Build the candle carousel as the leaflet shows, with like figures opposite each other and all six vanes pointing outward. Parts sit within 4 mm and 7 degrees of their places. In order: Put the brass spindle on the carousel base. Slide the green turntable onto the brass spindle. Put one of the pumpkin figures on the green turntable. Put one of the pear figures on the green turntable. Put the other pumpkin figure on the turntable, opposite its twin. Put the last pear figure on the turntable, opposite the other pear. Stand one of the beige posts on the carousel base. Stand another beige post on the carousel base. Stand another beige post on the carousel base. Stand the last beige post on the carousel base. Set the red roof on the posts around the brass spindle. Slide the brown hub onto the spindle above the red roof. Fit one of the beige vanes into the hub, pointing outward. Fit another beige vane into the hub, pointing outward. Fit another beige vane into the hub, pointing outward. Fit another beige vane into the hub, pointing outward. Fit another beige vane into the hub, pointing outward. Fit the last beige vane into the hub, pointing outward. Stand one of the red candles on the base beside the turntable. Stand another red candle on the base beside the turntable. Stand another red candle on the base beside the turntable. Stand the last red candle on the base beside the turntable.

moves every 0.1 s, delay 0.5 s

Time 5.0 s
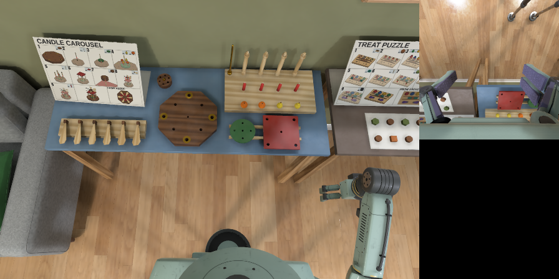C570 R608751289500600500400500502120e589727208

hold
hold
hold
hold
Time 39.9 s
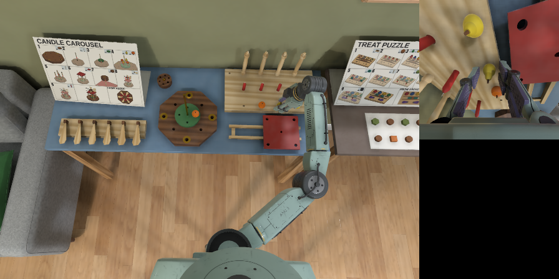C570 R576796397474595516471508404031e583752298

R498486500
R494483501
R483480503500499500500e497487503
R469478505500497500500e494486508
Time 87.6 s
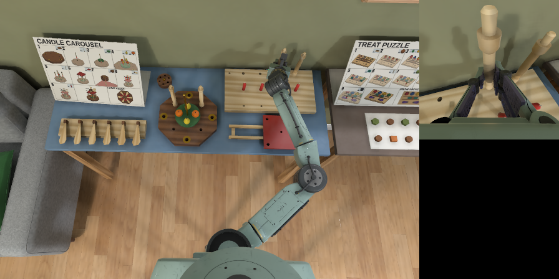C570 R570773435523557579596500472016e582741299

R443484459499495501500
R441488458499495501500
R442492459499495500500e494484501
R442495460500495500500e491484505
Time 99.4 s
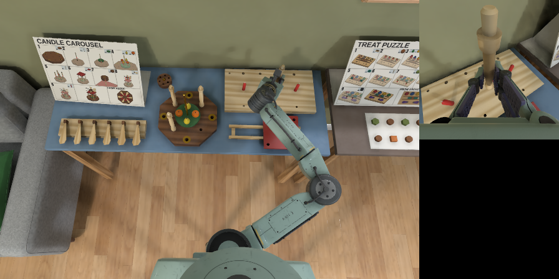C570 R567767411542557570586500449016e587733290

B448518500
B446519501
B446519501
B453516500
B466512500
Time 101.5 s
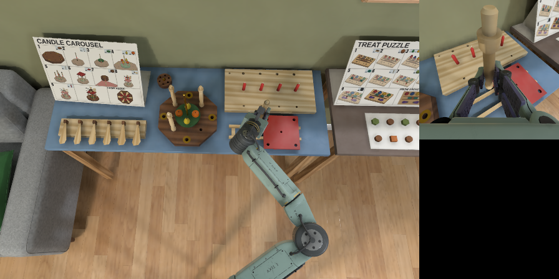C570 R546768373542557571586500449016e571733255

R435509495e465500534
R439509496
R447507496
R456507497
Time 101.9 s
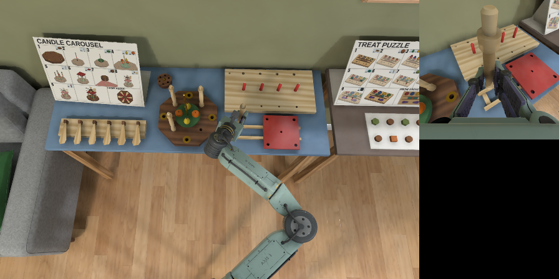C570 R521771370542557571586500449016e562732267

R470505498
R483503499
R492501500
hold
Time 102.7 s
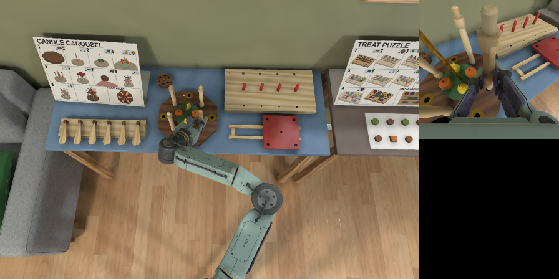C570 R487776367542557570586500449016e542734284

R500511500
R499511500
R499507500
R500505500
R501505500
R500504500
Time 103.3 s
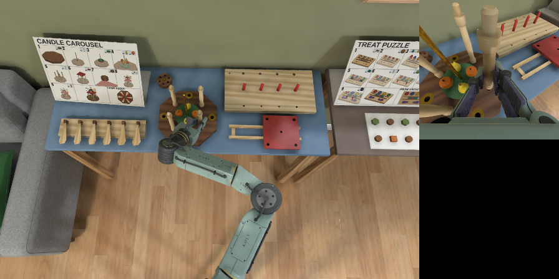C570 R487778368542557570586500449016e542736284

hold
hold
hold
R500504500
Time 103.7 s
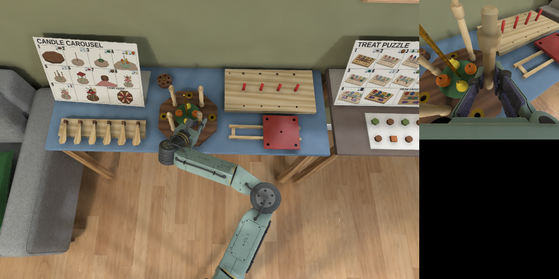C570 R487781368542557570586500449016e541737284

R500507500
R500507500
R500505500500500500517
hold
hold
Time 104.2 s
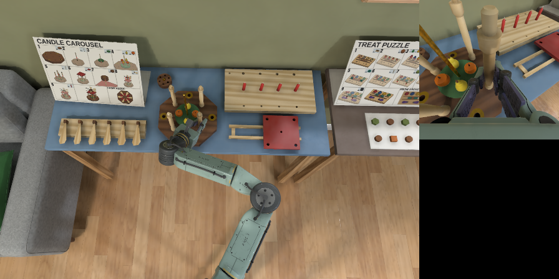C570 R487782368542557570586500449016e541738284

hold
hold
hold
hold
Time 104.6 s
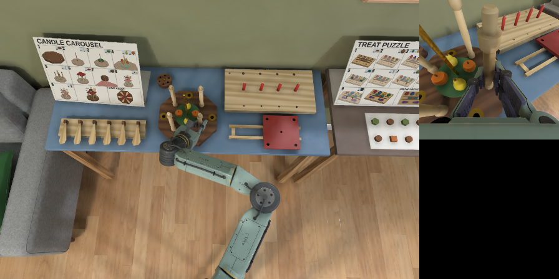C570 R487784368542557570586500449023e541739284

hold
R497496496
R494492491
R492488486e499491499
R492487483e498489499
R497490480
R505494478501501501500
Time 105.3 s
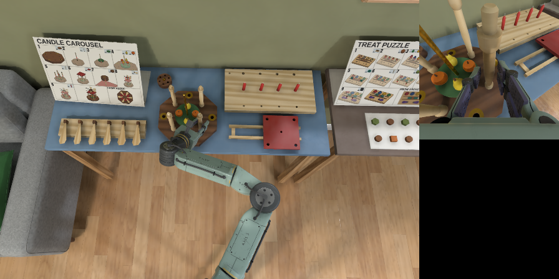C570 R487784367542557570586500449033e541738284

R520500472505502505500
R534505467509503509508
R545509469514505515500
R549510475518506519500
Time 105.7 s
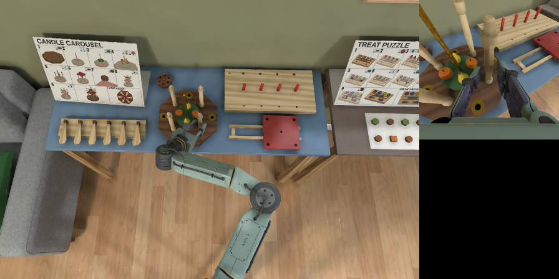C570 R483779361542557571586500449033e542735284

R553511480519506522500
R552510485519504523500e550535429
R553509489519504524500
R551508492517503524500
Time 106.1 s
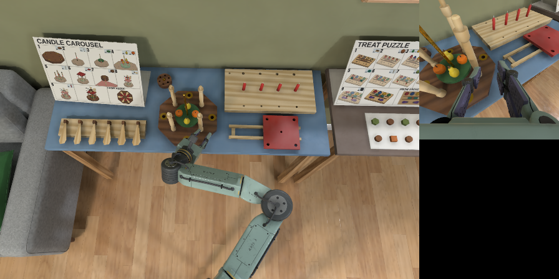C570 R493779349539554575584513447035e558739272

R552508494516502525500
R553508494516501525500
R554508494516500526500
R555509495515499526500
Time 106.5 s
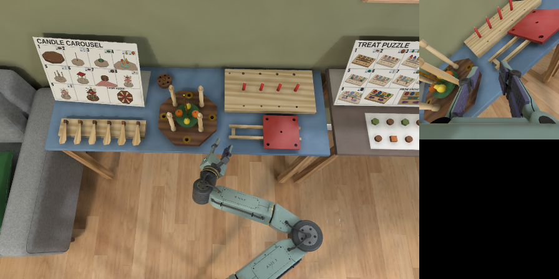C570 R515784342528544585569553450041e580754243

R558509494514498527500
R557509494512497525500
R555508494509498519500
R549507495506499513500
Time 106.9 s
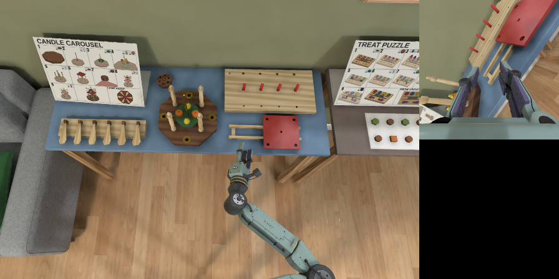C570 R537787339517531593542584464041e585774209

R535505496503499507500
R520504498
R510502499
hold
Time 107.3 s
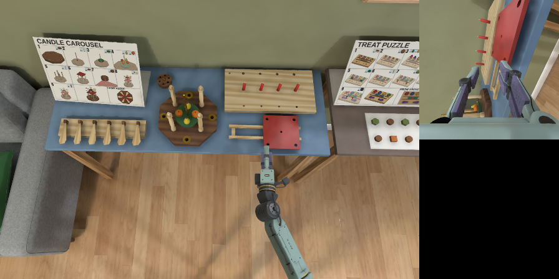C570 R561790337505518598508598482041e580784189

R501500500
hold
hold
hold
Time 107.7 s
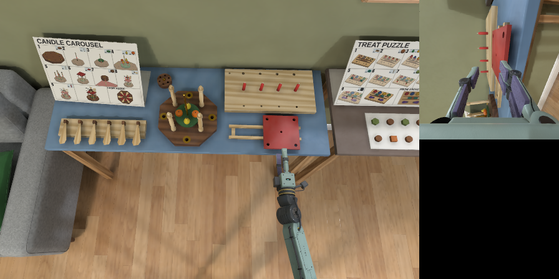C570 R574792336502515599499599485041e580781185

R500505504
R500510508
R500514511
R500514512
R501512511
R501508510
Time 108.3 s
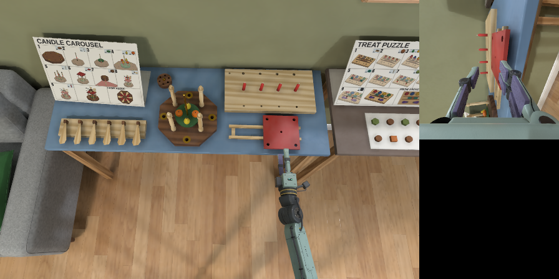C570 R574792336503515599500599485041e580781186

R501504510
R501502512
R500501512
R500501511
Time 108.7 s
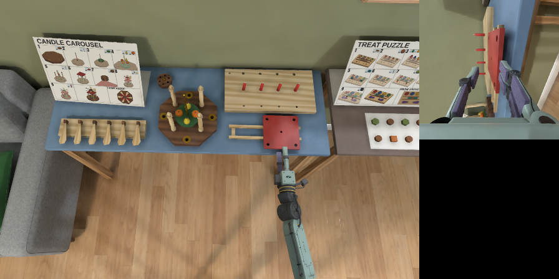C570 R575798341502515599500599485041e580786191

R500501508
R501501506
hold
hold
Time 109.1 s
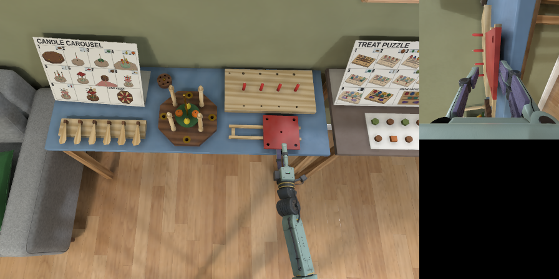C570 R575800346502515599500599485041e580787195

hold
R500500501500500500460
hold
R500499500
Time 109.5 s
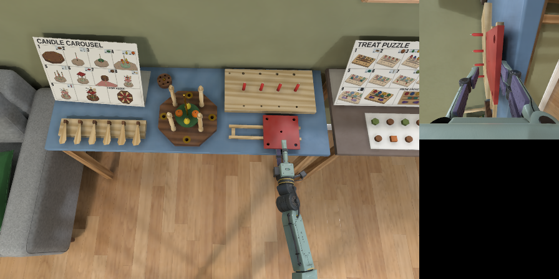C570 R575800349502515599500599485041e580787198

hold
hold
hold
hold
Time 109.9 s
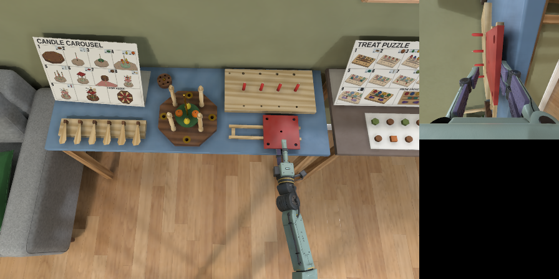C570 R575800349502515599500599485035e580787198

R500496500
R500491500
R499486500
R495481501
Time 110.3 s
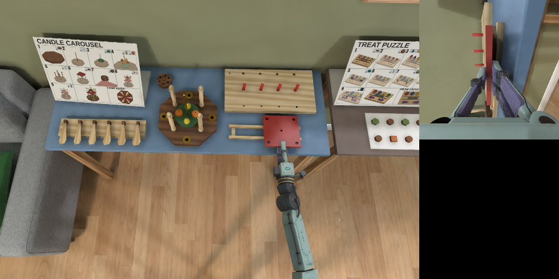C570 R575800349502515599500599485010e580787198

R485476503
R475473505501500500500
R462467508
R452464511502500500500
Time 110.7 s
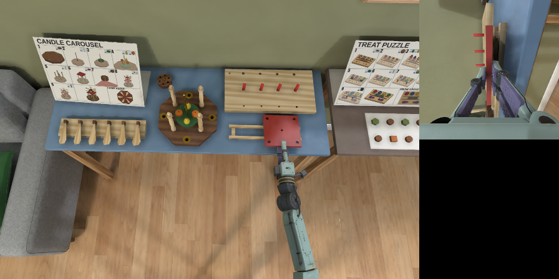C570 R575797349503515599500599485009e581784198

R447462512503500500500
R445462511504499500500
R444460511504499500500
R445461512504499500500
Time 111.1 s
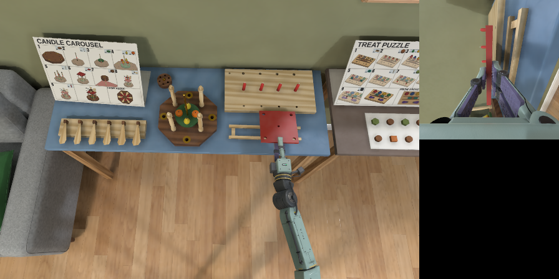C570 R565785351503515599499599485009e583781202

R444462512504499500500
R443462512505500499500e491491552
R443462511505500499500e488487554
R444464511504499500500
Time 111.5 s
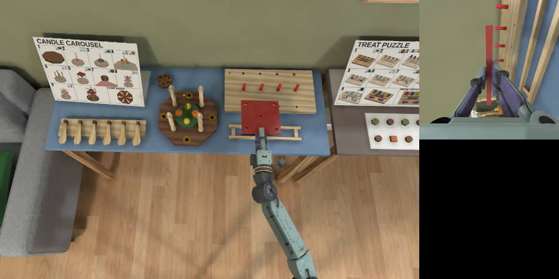C570 R542769355503512599500599488009e582783216

R442468510504499500500
R441474510504500500500
R438483508504500500500e468490552
R437490507504499500500e465491548
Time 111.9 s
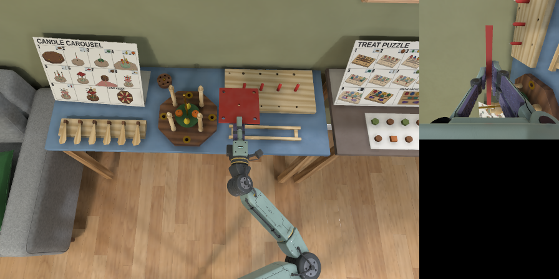C570 R519753360503506600500600494009e578779238

R445498505
R454503503
R470505501
R481504500
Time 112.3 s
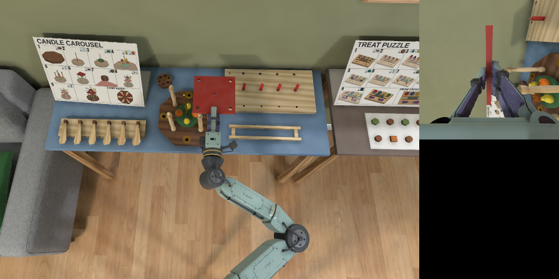C570 R493742363502502600500600498009e566773261

R491502500
hold
hold
hold
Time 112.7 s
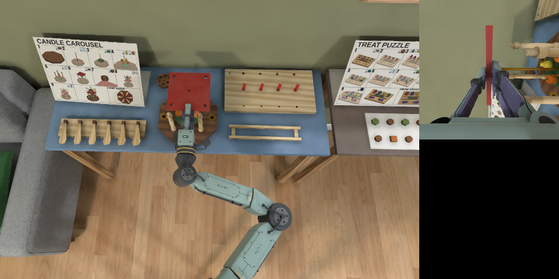C570 R474743364502500600500600500009e553773274

hold
R500505500501501500500
R500510499
R500511499
R501507499
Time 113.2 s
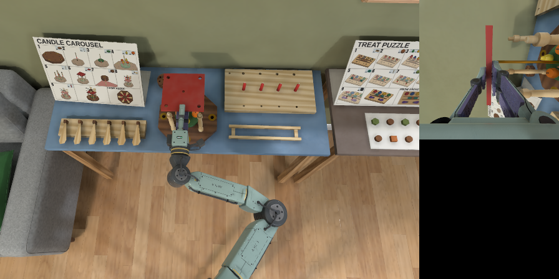C570 R472744364501500600500600500009e552773275

R500505500
R500505500
R500504500
hold
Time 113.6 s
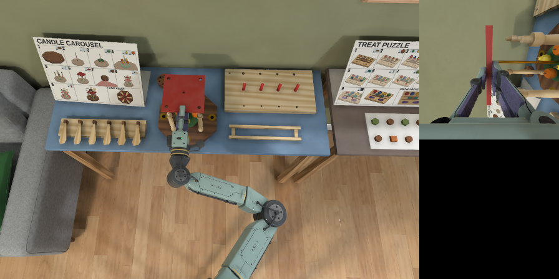C570 R472747364502500600500600500009e552775275

hold
R500502500e502498499
R500506500
R500512500
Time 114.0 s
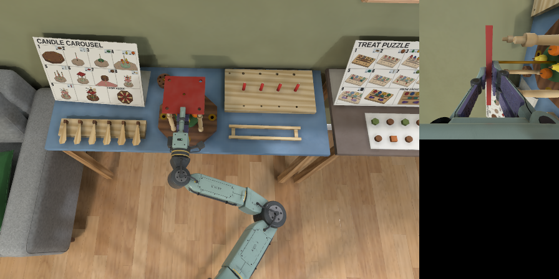C570 R472749364502500600500600500009e552777274

R500516500
R500513500
R500509500
R501506500
R501505500
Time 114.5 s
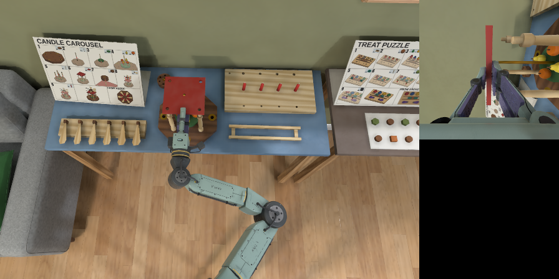C570 R472751364502500600500600500009e552777273

R500505500
R500506500
R500506500
R500505500
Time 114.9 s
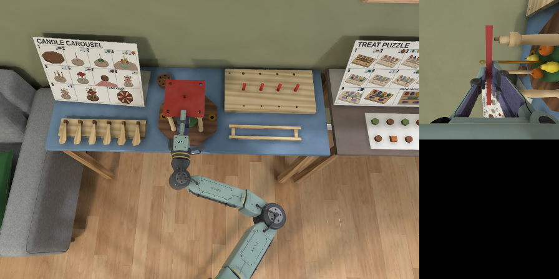C570 R472756364502500600500600500009e552780272

hold
R500501499
hold
hold
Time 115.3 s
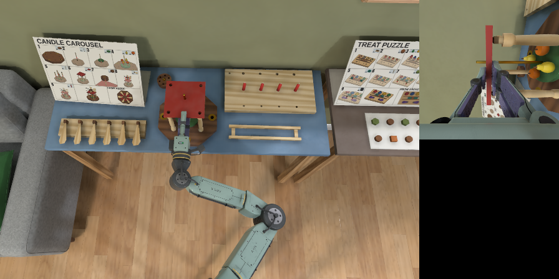C570 R472758364502500600500600500009e552782271

R500503500
R500507500
R500507500
R500505500500500500520
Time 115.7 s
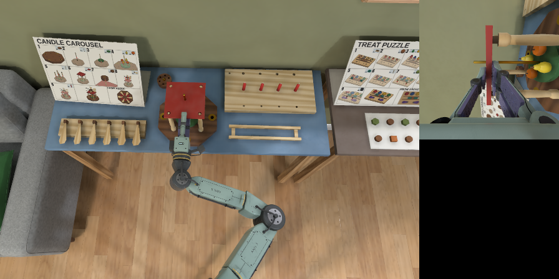C570 R472760364502500600500600500009e552783271

hold
hold
hold
hold
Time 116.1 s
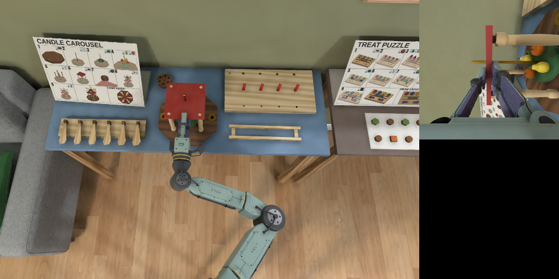C570 R472762364502500600500600500009e552784270

hold
hold
hold
R500500495
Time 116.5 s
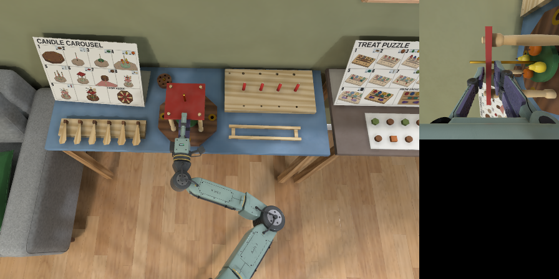C570 R472762364502500600500600500027e552784270

R499500488e504499498
R499500481
R499499479
R499497480
R500491484
R502477493
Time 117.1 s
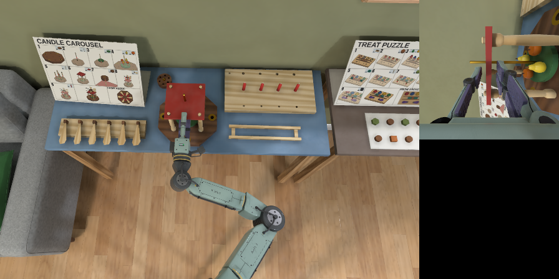C570 R472762363502500600500600500030e553784270

R503465503
R503459510e499474513
R504461513e499473512
R504469512
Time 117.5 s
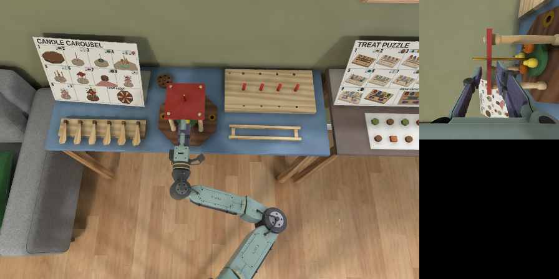C570 R472761354502500600500600500030e554785268

R502481507
R501491504
hold
hold
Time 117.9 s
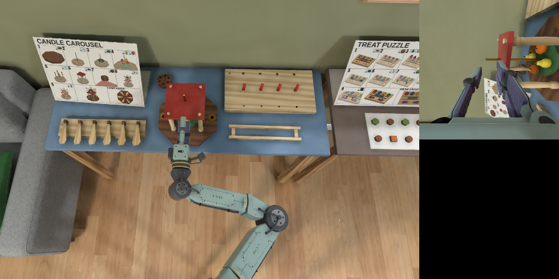C570 R473747356502500600500600500030e554775273

hold
hold
B501500500
B505504500
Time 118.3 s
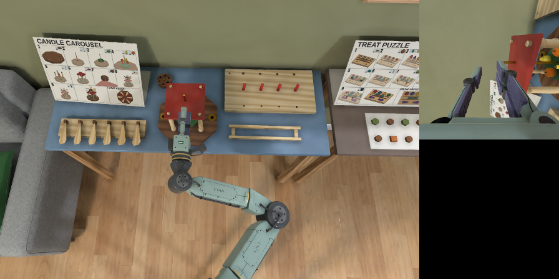C570 R474740359502500600500600500030e554772274

B511511500
B519520500
B527527500
B533533499
B536537499
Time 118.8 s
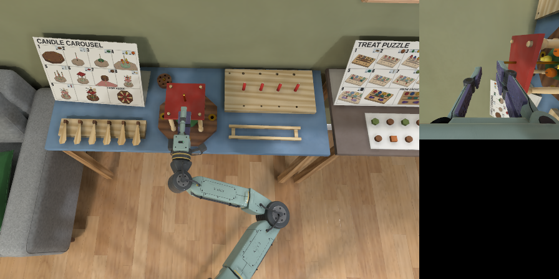C570 R474740359502500600500600500030e553772275

B538539499
B539539500
B538538500
B534535500
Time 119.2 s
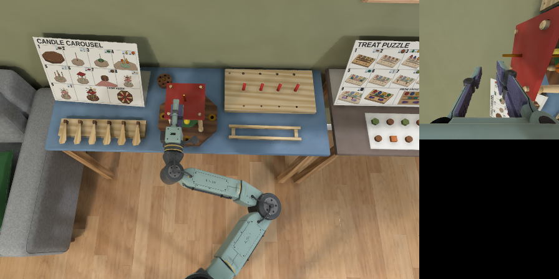C570 R463740370502500600500600500030e543772285

B529530499
B522523499
B515515500
B508508500
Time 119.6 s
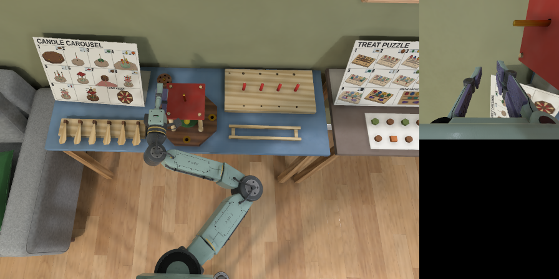C570 R447740386502500600500600500030e527772301

hold
hold
hold
hold
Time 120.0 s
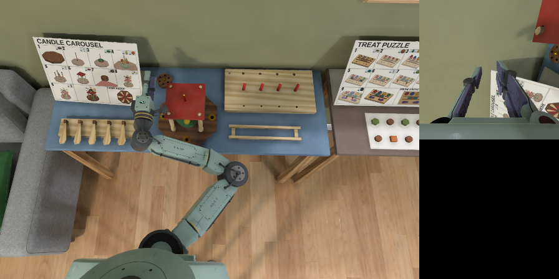C570 R437740397503500600500600500030e517772312

hold
Re504488500
Re509474499
Re512462498
